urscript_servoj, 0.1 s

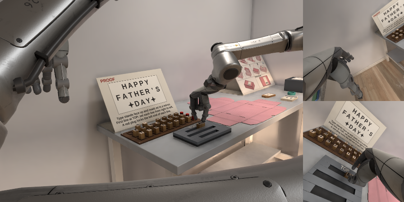R joints 89 67 -85 99 -114 64 -111, 677 -236 58, 2 -1 -100, 99 -15 2, 11, tips 15 32 134, 17 71 135, 7 47 79, -11 44 69. L joints 61 71 -17 122 76 -106 54, 584 335 280, 0 0 -100, -100 0 0, 104, tips 9 10 133, 25 -112 135, 6 -113 135, -11 -113 131. Torso joints 555. Base. Camera 142 495 364, 72 -65 -25, -68 -73 -5
servoj([1.5590, 1.1623, -1.4855, 1.7219, -1.9943, 1.1119, -1.9419]) # right
rq_move(227) # right
set_thumb([0.015, 0.032, 0.134]) # right
set_index([0.017, 0.071, 0.135]) # right
set_middle([0.007, 0.047, 0.079]) # right
set_ring([-0.011, 0.044, 0.069]) # right
servoj([1.0627, 1.2352, -0.2916, 2.1306, 1.3261, -1.8485, 0.9351]) # left
rq_move(0) # left
set_thumb([0.009, 0.010, 0.133]) # left
set_index([0.025, -0.112, 0.135]) # left
set_middle([0.006, -0.113, 0.135]) # left
set_ring([-0.011, -0.113, 0.131]) # left
set_torso([0.555])
set_base([0.000, 0.000, 0.0000])

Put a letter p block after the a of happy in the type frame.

servoj([1.5494, 1.1428, -1.4739, 1.5821, -1.9207, 1.0539, -2.1067]) # right
rq_move(242) # right
set_thumb([0.015, 0.033, 0.134]) # right
set_index([0.017, 0.069, 0.135]) # right
set_middle([0.007, 0.047, 0.081]) # right
set_ring([-0.011, 0.044, 0.071]) # right
servoj([1.0631, 1.2342, -0.2930, 2.1288, 1.3251, -1.8481, 0.9341]) # left
set_base([0.000, 0.000, 0.0001])
